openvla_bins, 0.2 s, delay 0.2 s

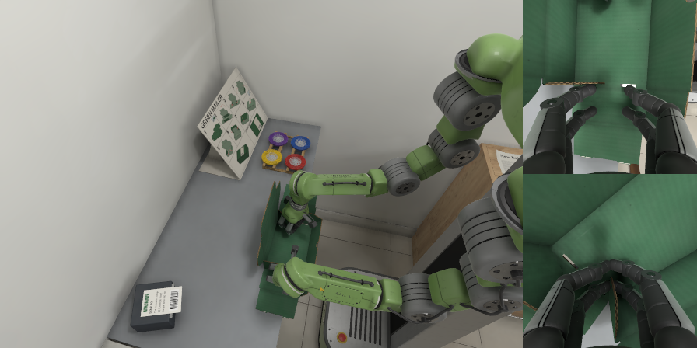R 105 195 1140, -11 65 75, -74 45 -50, 0, tips 18 -4 143, 18 5 144, -18 7 146, -18 -5 145. L 76 334 1001, -4 32 95, 97 26 -5, 39, tips 18 28 147, 18 -28 147, -18 -27 146, -18 27 147. Base. Camera 1016, -1 -64 -77

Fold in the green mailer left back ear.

128 128 128 128 128 128 0 128 128 128 128 128 128 128 128 128 128 128 128 122 113 139 117 92 126 76 128 128 128 128 128 128 128 128 128 128 128 128 128 128 128
